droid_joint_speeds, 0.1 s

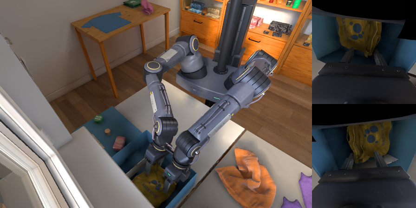R joints 1 86 63 45 -102 75 -31, 714 -21 54, 38 -9 -92, 90 -21 39, 61. L joints -7 71 8 46 -33 47 -79, 738 78 55, 38 -9 -92, -90 20 -39, 60. Torso joints 506. Base. Camera 977 216 814, -55 -41 -72, -54 84 -6

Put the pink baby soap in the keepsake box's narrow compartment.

[0.00, -0.10, 0.00, 0.14, 0.04, 0.08, 0.08, 0.45, -0.01, -0.16, 0.00, 0.15, 0.00, 0.01, 0.03, 0.45, -0.001, 0.000, 0.000, 0.00]
